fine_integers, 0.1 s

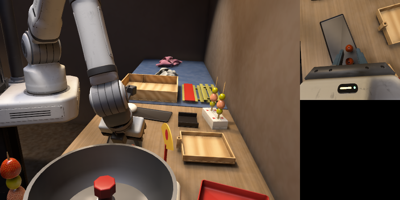R 324 -334 61, 29 49 -82, 87 -50 1, 40. Camera 222 -904 411, 25 90 -35, 97 -26 3
32392,-33418,6134,-23737,-13792,-7514,3966

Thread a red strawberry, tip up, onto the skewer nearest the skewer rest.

32436,-33258,5826,-23752,-13782,-7498,3966
